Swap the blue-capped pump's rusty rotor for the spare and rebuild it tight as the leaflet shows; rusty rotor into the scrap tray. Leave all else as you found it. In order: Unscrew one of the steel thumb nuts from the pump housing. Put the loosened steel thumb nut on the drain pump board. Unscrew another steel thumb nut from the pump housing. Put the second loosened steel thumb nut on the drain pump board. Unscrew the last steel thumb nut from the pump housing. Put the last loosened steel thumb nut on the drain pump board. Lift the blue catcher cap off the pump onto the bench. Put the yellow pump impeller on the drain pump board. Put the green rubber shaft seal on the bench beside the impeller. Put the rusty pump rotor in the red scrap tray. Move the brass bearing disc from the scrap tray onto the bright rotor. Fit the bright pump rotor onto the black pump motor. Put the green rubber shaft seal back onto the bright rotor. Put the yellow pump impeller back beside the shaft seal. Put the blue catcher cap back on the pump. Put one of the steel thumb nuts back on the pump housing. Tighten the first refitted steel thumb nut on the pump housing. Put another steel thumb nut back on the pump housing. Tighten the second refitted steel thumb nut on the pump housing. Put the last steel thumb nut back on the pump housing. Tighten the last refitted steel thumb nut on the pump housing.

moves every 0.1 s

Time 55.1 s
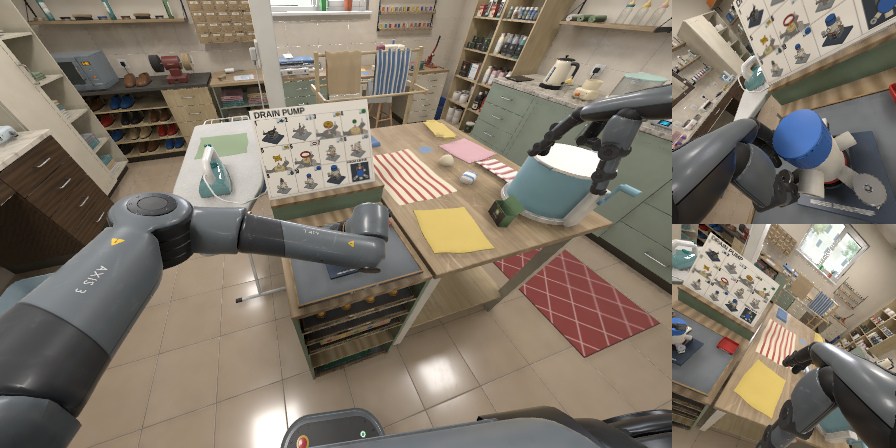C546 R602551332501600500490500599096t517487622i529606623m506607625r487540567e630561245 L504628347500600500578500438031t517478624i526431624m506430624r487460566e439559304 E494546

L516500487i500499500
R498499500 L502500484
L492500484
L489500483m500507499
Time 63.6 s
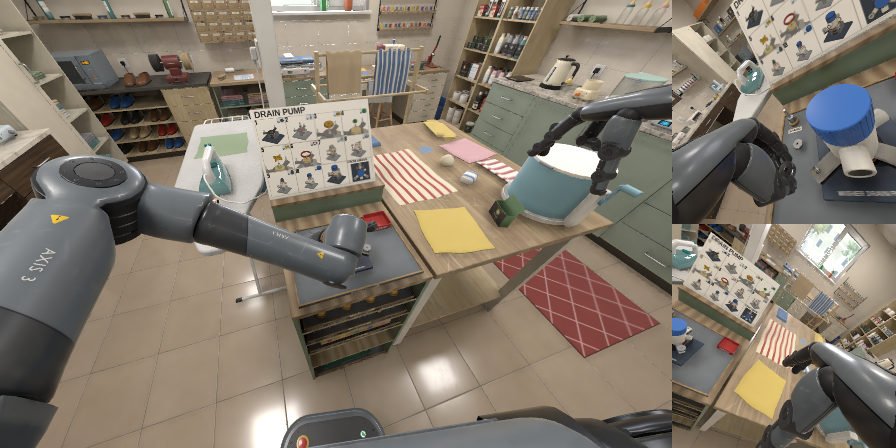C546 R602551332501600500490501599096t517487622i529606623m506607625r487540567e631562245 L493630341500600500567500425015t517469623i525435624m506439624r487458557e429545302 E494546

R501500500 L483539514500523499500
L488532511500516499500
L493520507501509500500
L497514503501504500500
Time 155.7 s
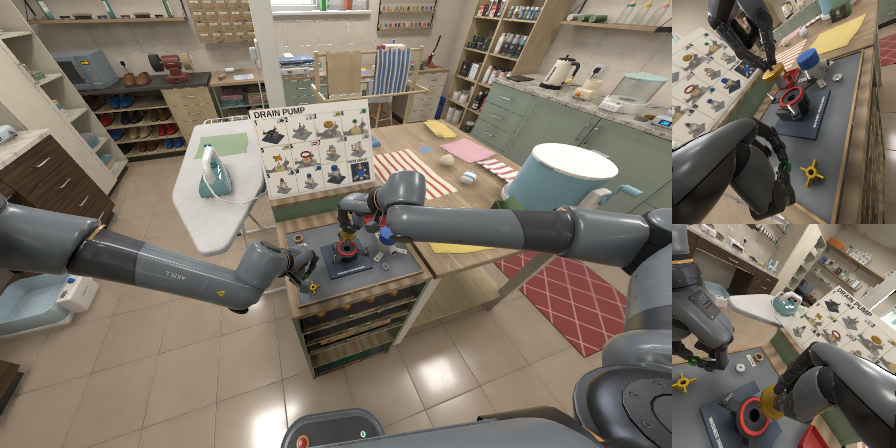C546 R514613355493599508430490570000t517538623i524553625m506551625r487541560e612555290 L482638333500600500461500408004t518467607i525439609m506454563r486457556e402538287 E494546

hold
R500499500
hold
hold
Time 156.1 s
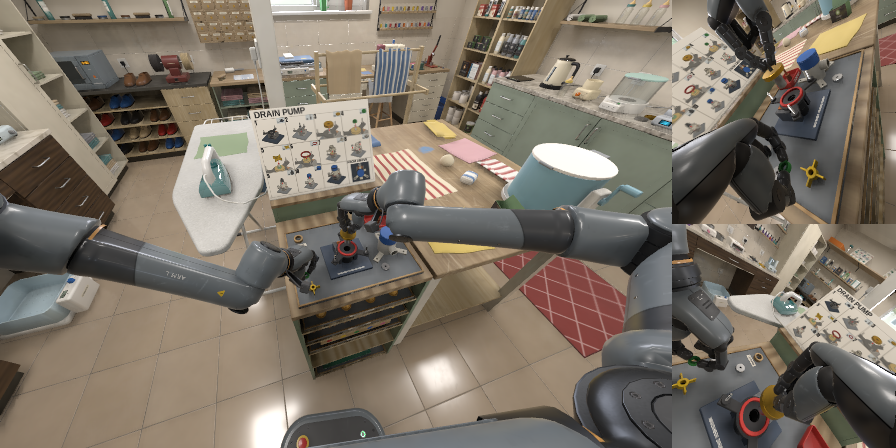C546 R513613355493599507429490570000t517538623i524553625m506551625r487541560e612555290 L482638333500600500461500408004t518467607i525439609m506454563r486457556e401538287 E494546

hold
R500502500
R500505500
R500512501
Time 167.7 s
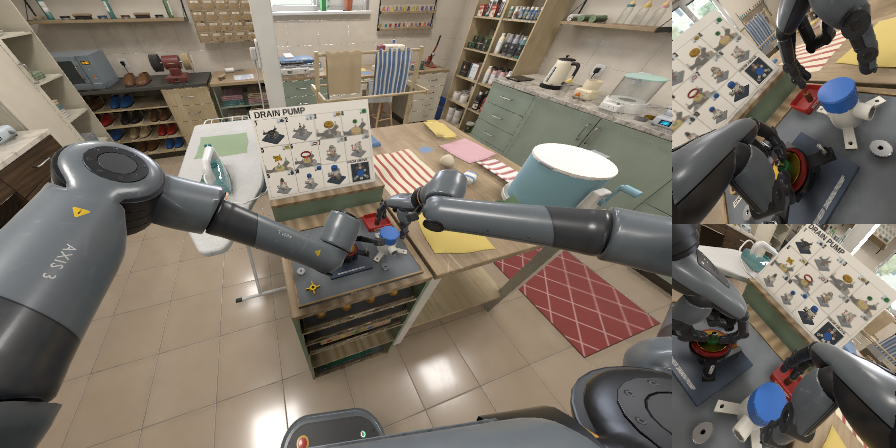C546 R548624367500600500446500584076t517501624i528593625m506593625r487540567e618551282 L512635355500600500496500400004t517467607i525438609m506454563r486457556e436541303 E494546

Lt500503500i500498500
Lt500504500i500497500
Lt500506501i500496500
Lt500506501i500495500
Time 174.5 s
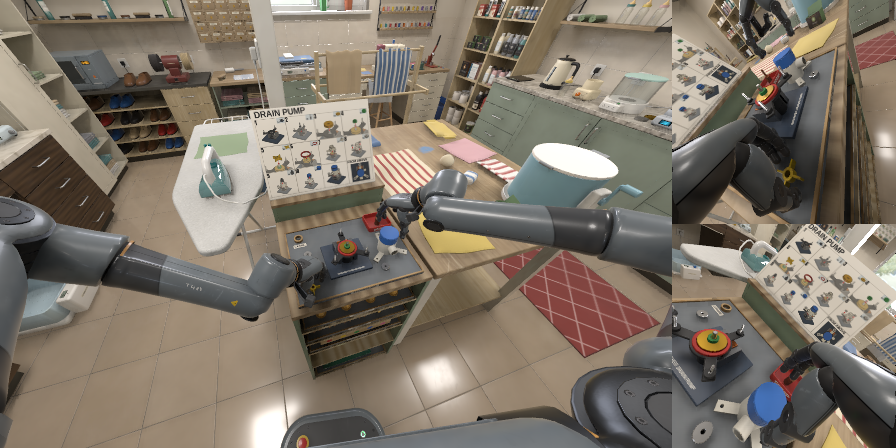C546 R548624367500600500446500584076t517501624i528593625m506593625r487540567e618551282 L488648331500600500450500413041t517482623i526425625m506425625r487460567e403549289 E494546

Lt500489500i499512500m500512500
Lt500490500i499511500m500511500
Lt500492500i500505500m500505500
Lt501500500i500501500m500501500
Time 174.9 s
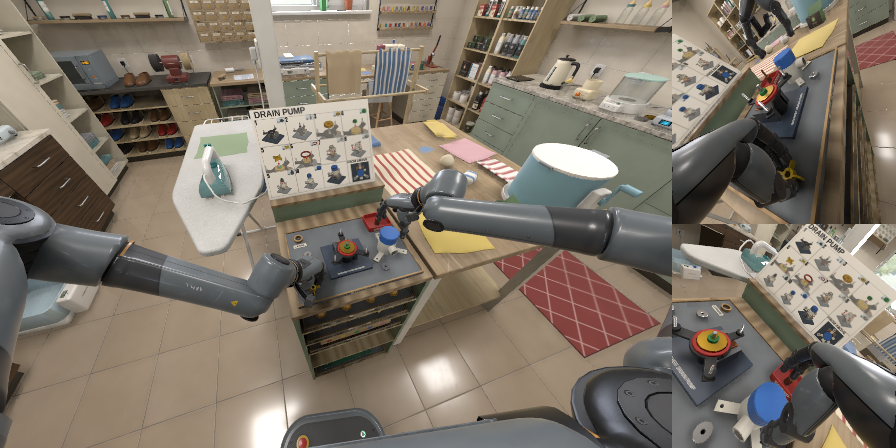C546 R548624367500600500446500584076t517501624i528593625m506593625r487540567e618551282 L488647331500600500450500413020t516473624i525436625m506436625r487460567e403549289 E494546

Lt501495498i500502499m500502498r500500499
Lt501490497i500505498m500505497r500500497
Lt501488496i500506498
Lt501487497i499507498m500507498r500500497
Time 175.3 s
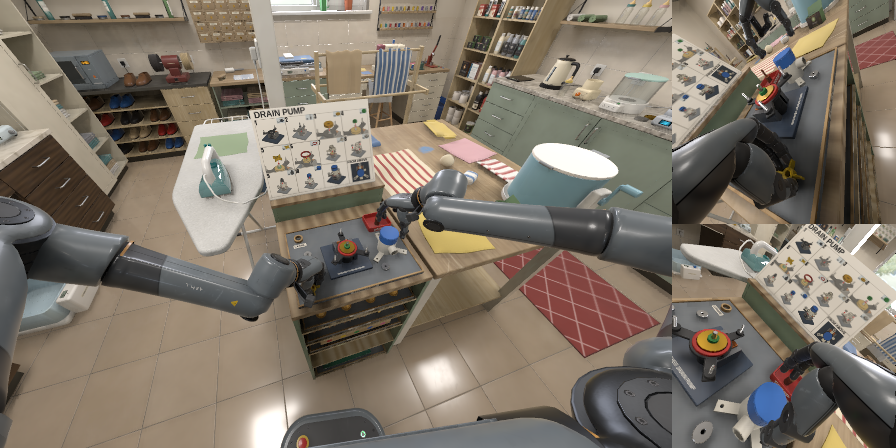C546 R548624367500600500446500584076t517501624i528593625m506593625r487540567e618551282 L488648331500600500450500413019t517472623i525437624m506437624r487460564e403549289 E494546

Lr500500497
Lr500500497
Lt501490497i500506498m500505498r500500497
Lr500500497
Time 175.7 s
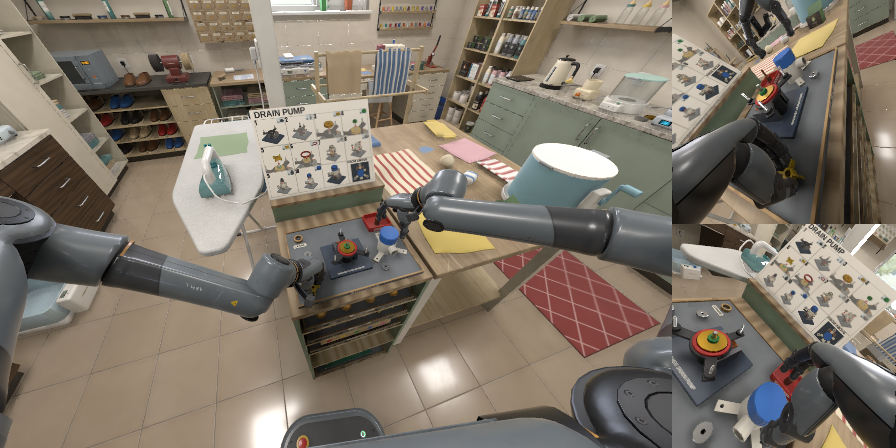C546 R548624367500600500446500584076t517501624i528593625m506593625r487540567e618551282 L488648331500600500450500413018t517472623i525437624m506437624r487460561e403549289 E494546

L500499500
L500491500i500505499r500499497
L500482501e500484499
L504476504500499500500e503479501
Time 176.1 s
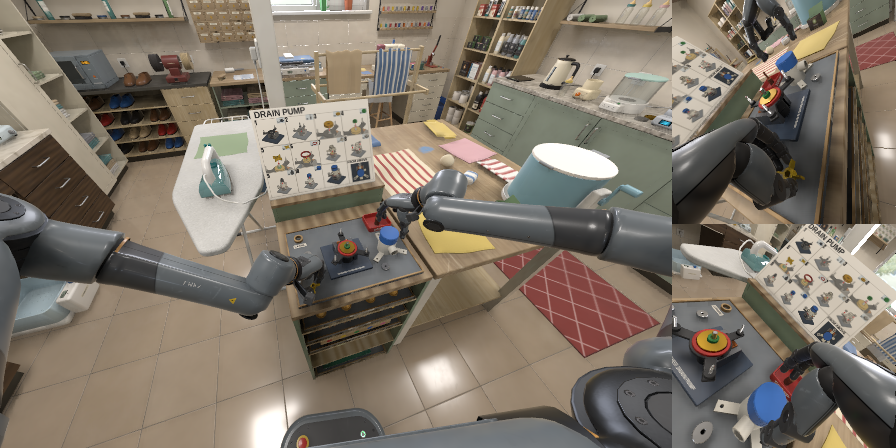C546 R548624367500600500446500584076t517501624i528593625m506593625r487540567e619551282 L488644331500600500450500413018t517472623i525437625m506437624r487459558e403546289 E494546

L509473509500498500500r500499499e506478503
L515466515500497500500e513473506
L520459521500495500500e520468508
L527456527500493500500e527466510
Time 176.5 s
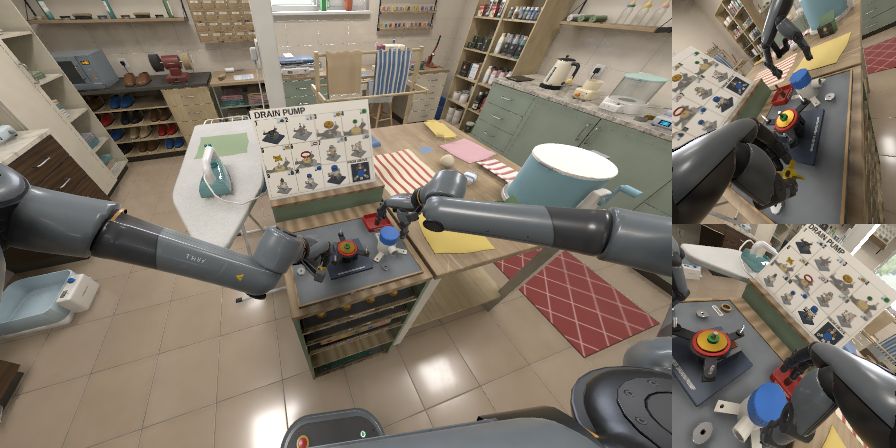C546 R548624367500600500446500584076t517501624i528593625m506593625r487540567e619551282 L494629338500600500454500411018t517472623i525437625m506437624r487458557e409534291 E494546

L532459532500492500500e534471512
L536468537500491500500t501488497i500506498m500505498r500499500e542480515
L537479538500491501500
L529489529501493501500
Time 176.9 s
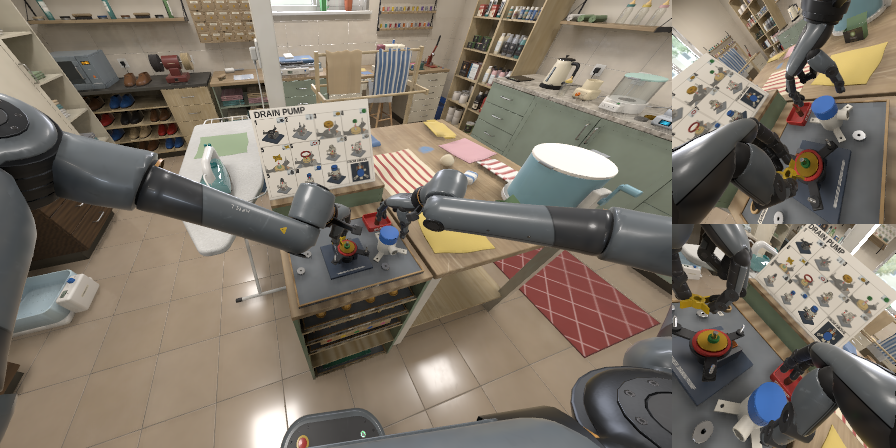C546 R548623367500600500446500584076t517501624i528593625m506593625r487540567e618551282 L509615353500600499466499406018t517472623i525437624m506437624r486457557e426525297 E494546

L516496517501496500500
L505500506
hold
hold
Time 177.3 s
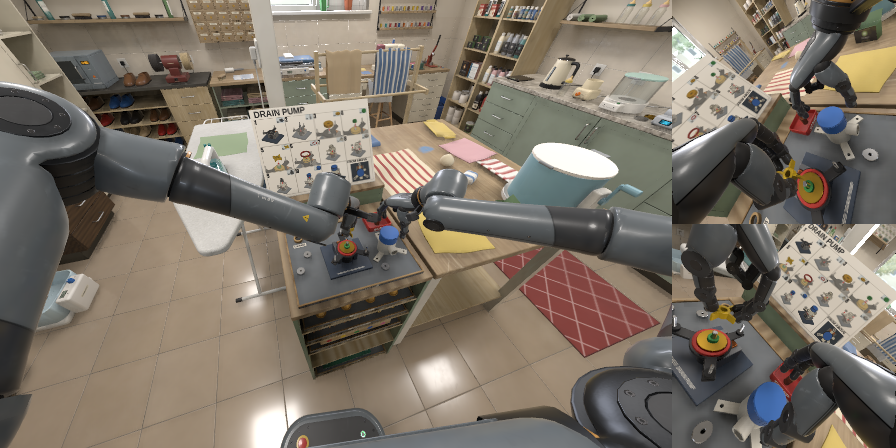C546 R548623367500600500446500584076t517501624i528593625m506593625r487540567e619551282 L513614357500600500469500405018t517472623i525437624m506437624r486457557e431526299 E494546

L500500500
L501500500500499500500
hold
hold
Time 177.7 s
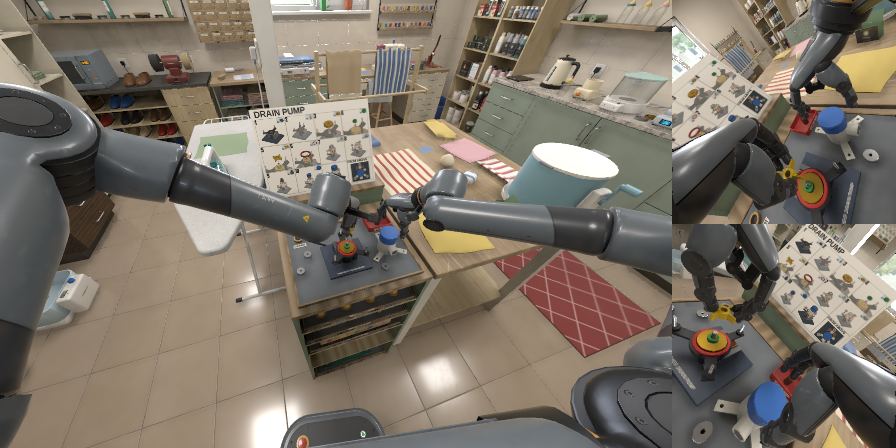C546 R548624367500600500446500584076t517501624i528593625m506593625r487540567e618551282 L513614357500600500470500405018t517472623i525437624m506437624r486457557e431526299 E494546

L499503500
L499508500
L500515500
L501519500
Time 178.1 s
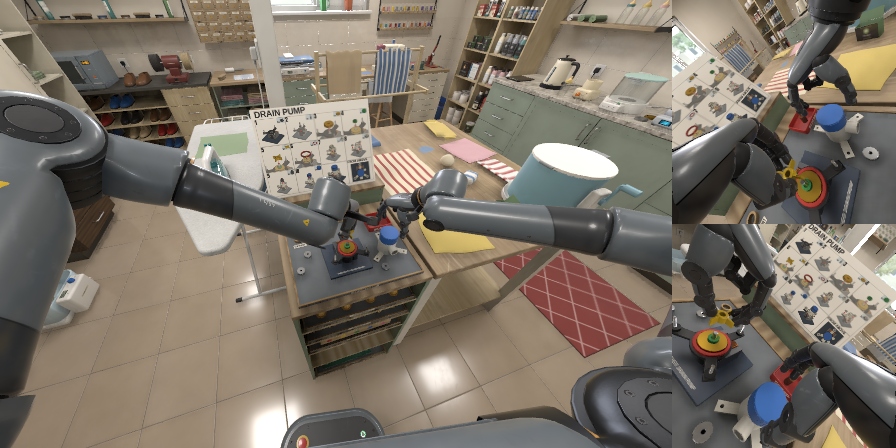C546 R548623367500600500446500584076t517501624i528593625m506593625r487540567e619551282 L513618357500600500470500405018t517472623i525437624m506437624r486457557e431529300 E494546

L501516499e502509503
L501510499e503504502
L500504500
hold
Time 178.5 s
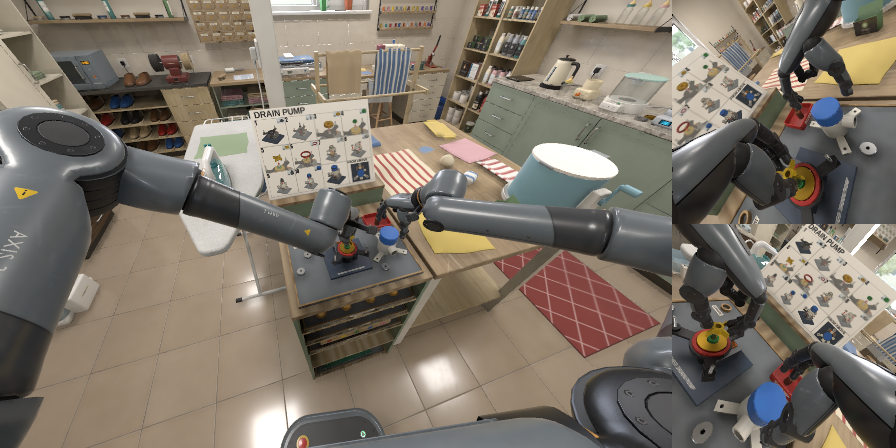C546 R548624367500600500446500584076t517501624i528593625m506593625r487540567e618551282 L513623357500600500470500405018t517472623i525437624m506437624r486457557e432532301 E494546

L500500500
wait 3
L500501499
L500502498
L500504498
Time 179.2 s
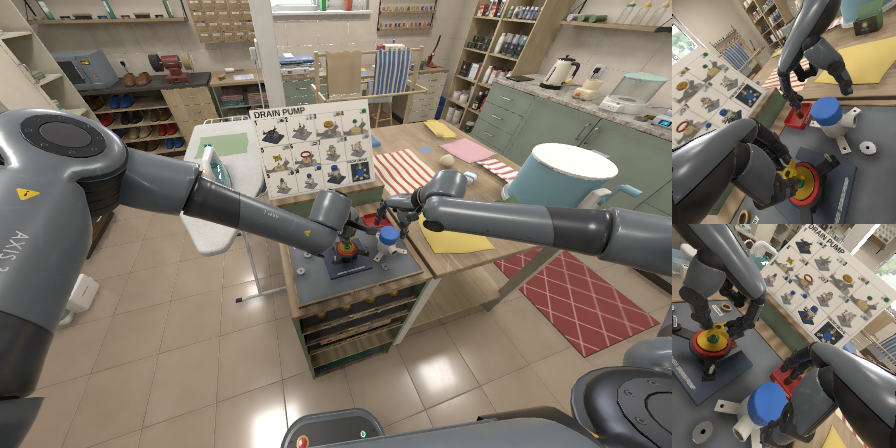C546 R548624367500600500446500584076t517501624i528593625m506593625r487540567e618551282 L514624357500600500470500405018t517472623i525437624m506437624r486457557e432532301 E494546

L500504499
L500504500
L500504500
hold
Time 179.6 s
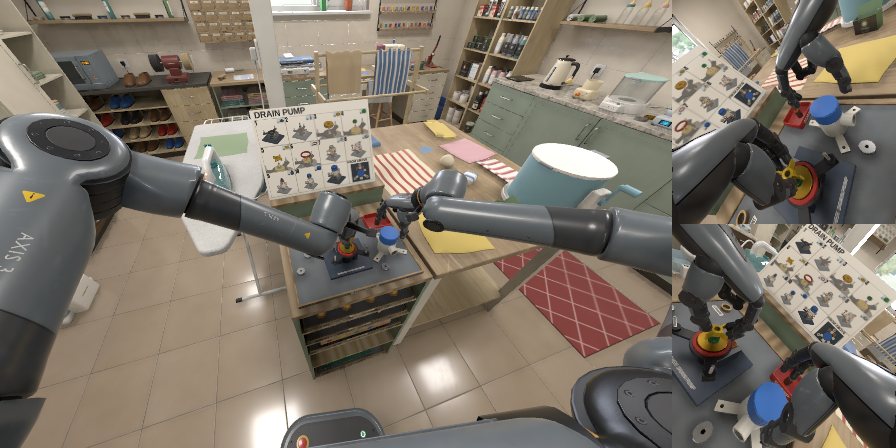C546 R548624367500600500446500584076t517501624i528593625m506593625r487540567e618551282 L514625357500600500470500405018t517472623i525437624m506438624r486457557e432533301 E494546

hold
L499503500
L499503501
L499503500
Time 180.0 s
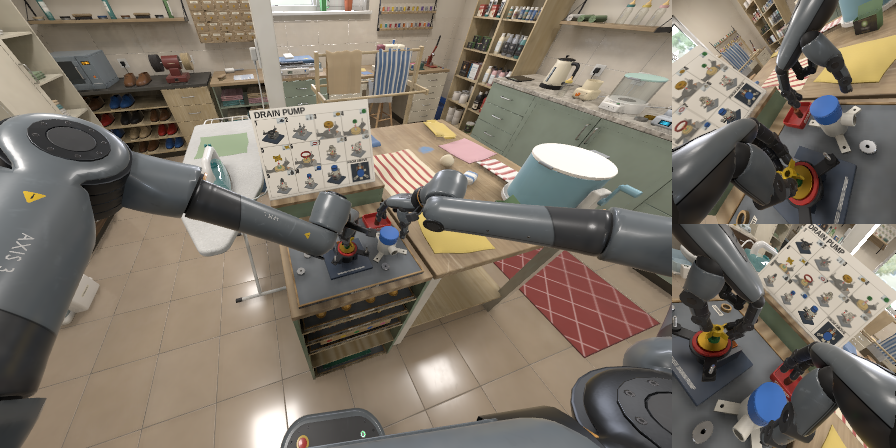C546 R548624367500600500446500584076t517501624i528593625m506593625r487540567e618551282 L513625357500600501470500405018t517472623i525437624m506438624r486457557e432533301 E494546

L499503498
hold
L499503498
L500503498
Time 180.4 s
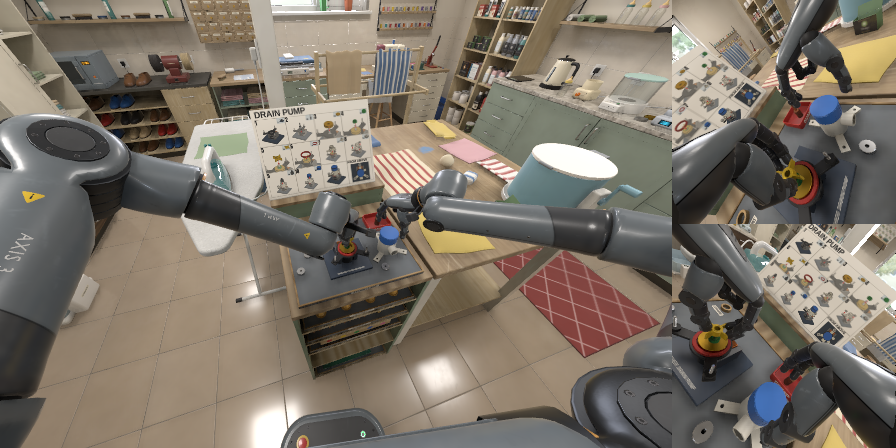C546 R548624367500600500446500584076t517501624i528593625m506593625r487540567e618551282 L513625357500600501470501405018t517472623i525437624m506438624r486457557e432533301 E494546

L501503498
L501503499
L501503500
L501503501
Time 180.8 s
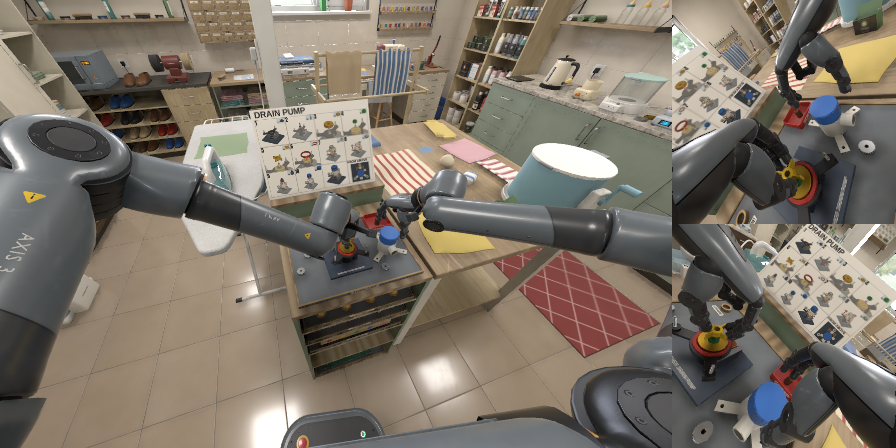C546 R548624368500600500446500584076t517501624i528593625m506593625r487540567e618551282 L514625357500600501470501405018t516472623i525437624m506438624r486457557e432533301 E494546

L500503501
L499503500
L499503499
hold
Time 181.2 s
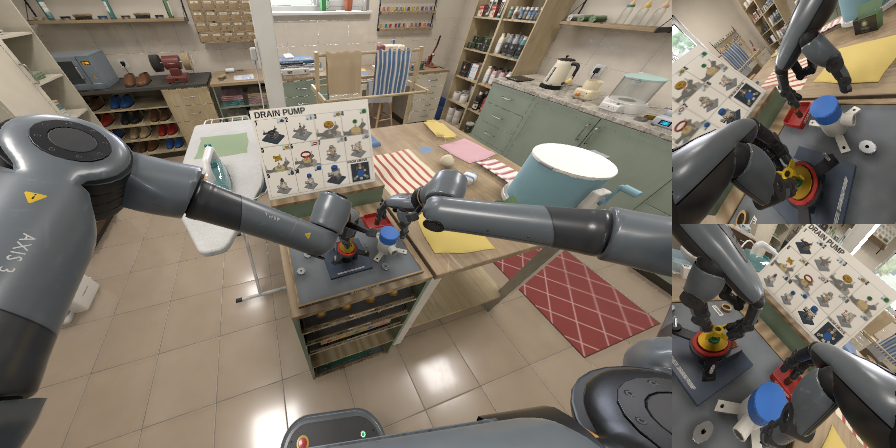C546 R548624368500600500446500584076t517501624i528593625m506593625r487540567e618551282 L514625357500600500470500405018t516472623i525437624m506438624r486457557e432533301 E494546

hold
L499500499
L499498499
L500497500
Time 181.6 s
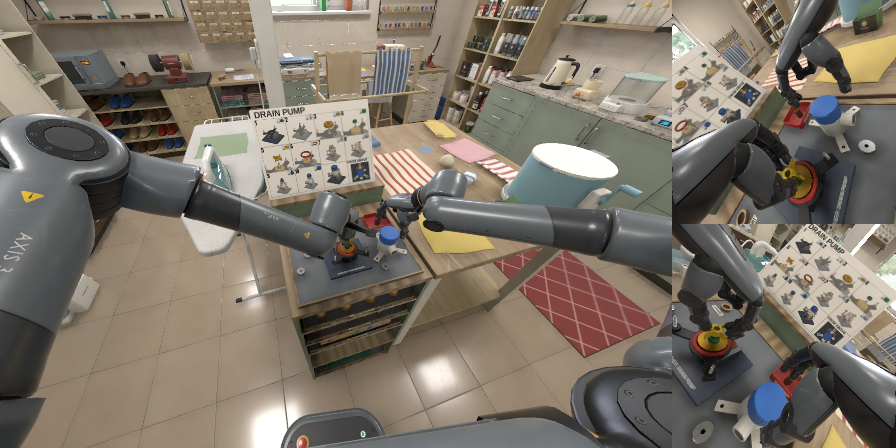C546 R548624367500600500446500584076t517501624i528593625m506593625r487540567e618551282 L513625356500600500470500405018t516472623i525437624m506437624r486457557e432533301 E494546

L500495500
hold
hold
hold
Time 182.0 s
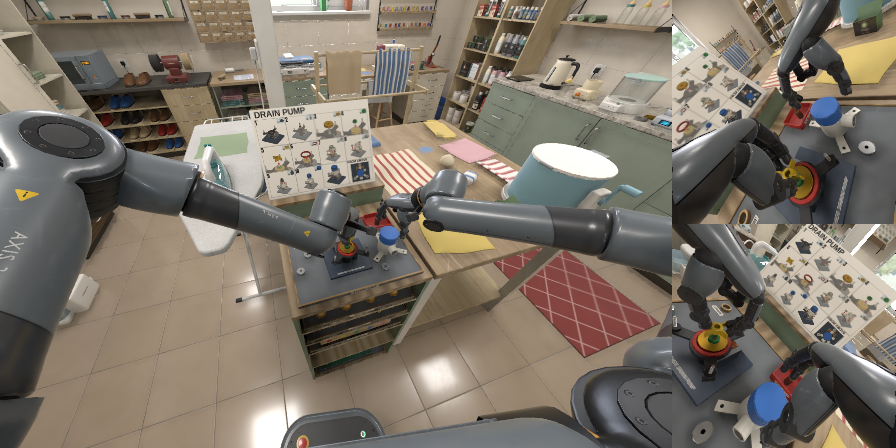C546 R548624367500600500446500584076t517501624i528593625m506593625r487540567e618551282 L513623356500600500470500405018t516472623i525437624m506437624r486457557e432532301 E494546

L501500500
L501501499
L501503499
L500504500
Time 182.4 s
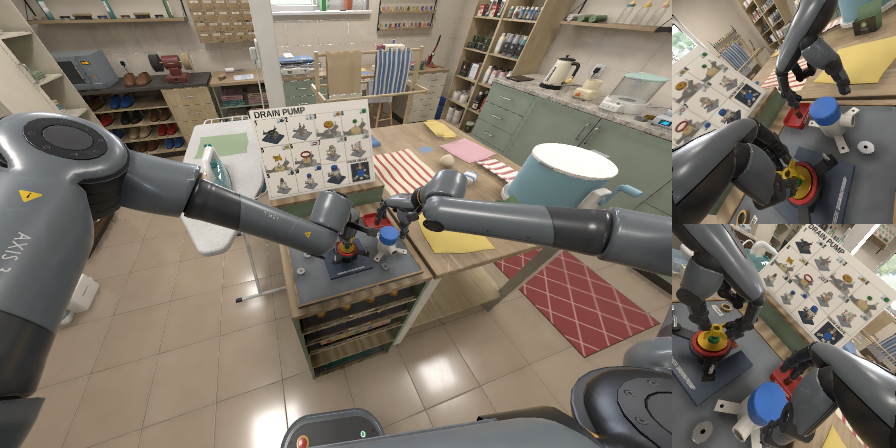C546 R548624367500600500446500584076t517501624i528593625m506593625r487540567e618551282 L514624356500600500470500405018t516472623i525437624m506437624r486457557e432533301 E494546

L500504500
L500504500
hold
hold
hold
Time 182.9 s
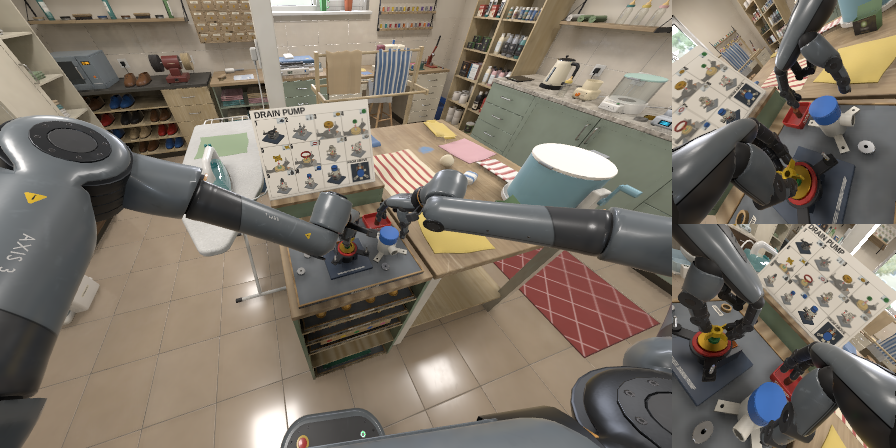C546 R548624368500600500446500584076t517501624i528593625m506593625r487540567e618551282 L514625357500600500470500405018t516472623i525437624m506438624r486457557e432534302 E494546

L499502500
hold
L499502500
L498502499
hold
L500502498
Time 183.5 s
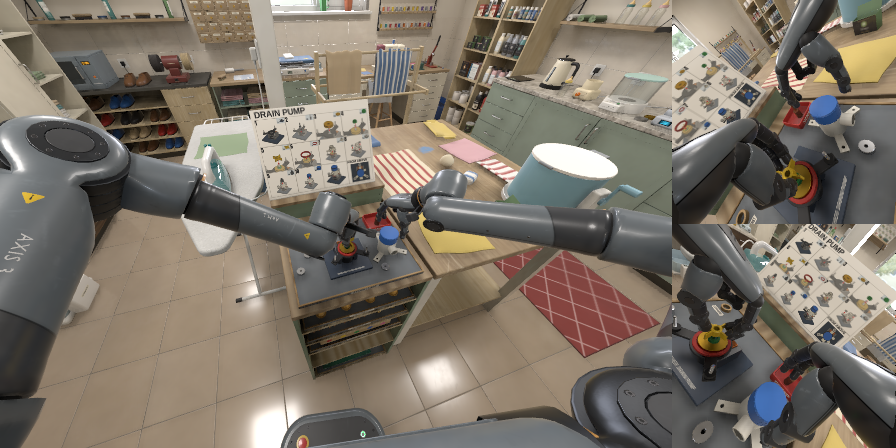C546 R548624367500600500446500584076t517501624i528593625m506593625r487540567e618551282 L513625356500600500470500405018t516472623i525437624m506438624r486457557e431534301 E494546

hold
L501502499
L501502500
L501502500
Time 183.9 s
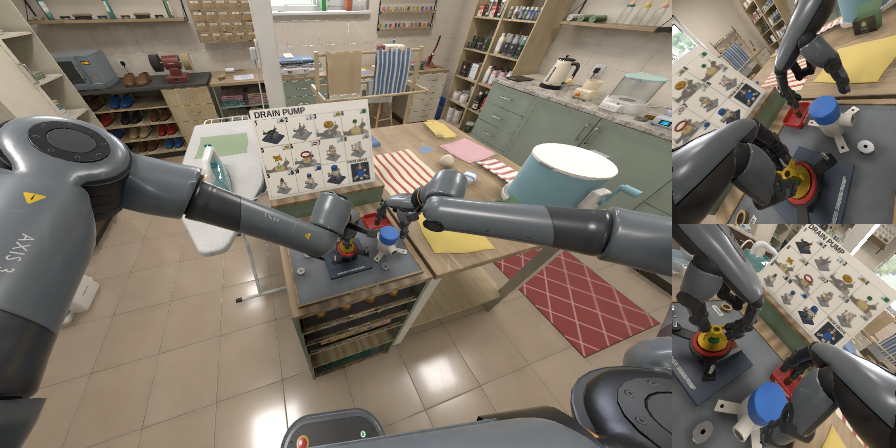C546 R548624367500600500446500584076t517501624i528593625m506593625r487540567e618551282 L514625356500600500470500405018t516472623i525437624m506438624r486457557e432534301 E494546

L501502501
L500502501
L499502500e501498500
L499502499
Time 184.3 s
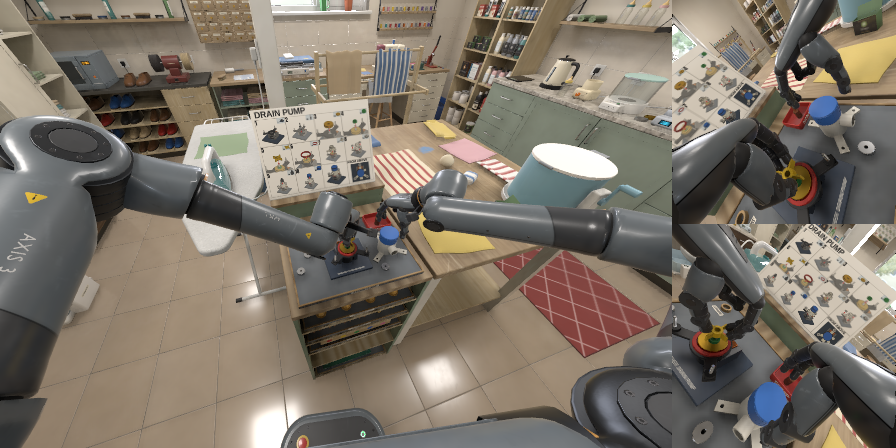C546 R548624368500600500446500584076t517501624i528593625m506593625r487540567e618551282 L514625357500600500470500405018t516472623i525437624m506438624r486457557e432533301 E494546

hold
hold
hold
L499500499
L499498499
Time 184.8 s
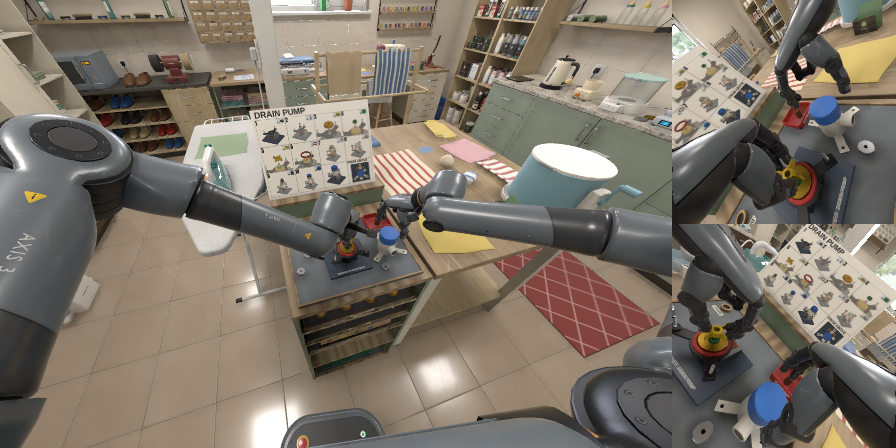C546 R548624367500600500446500584076t517501624i528593625m506593625r487540567e618551282 L514625356500600500470500405018t516472623i525437624m506437624r486457557e432533301 E494546

L500497500
L500496500
L500497500
L500498500
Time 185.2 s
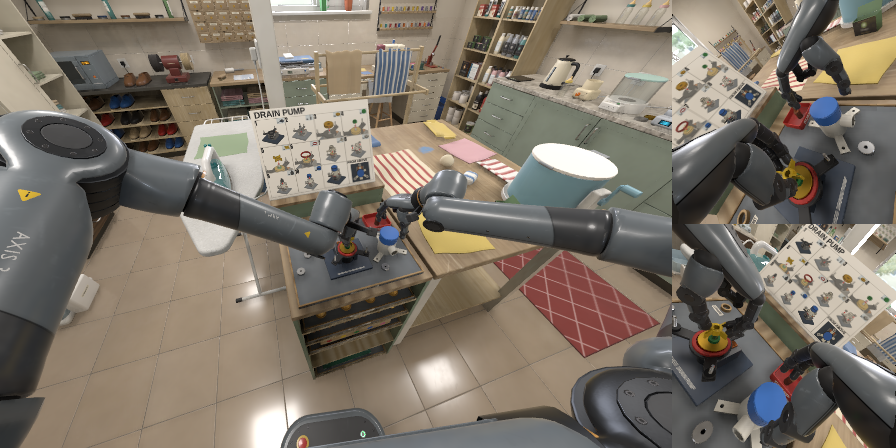C546 R548624367500600500446500584076t517501624i528593625m506593625r487540567e618551282 L514624356500600500470500405018t516472623i525437624m506437624r486457557e432532301 E494546

hold
hold
hold
L499500501
L499501502
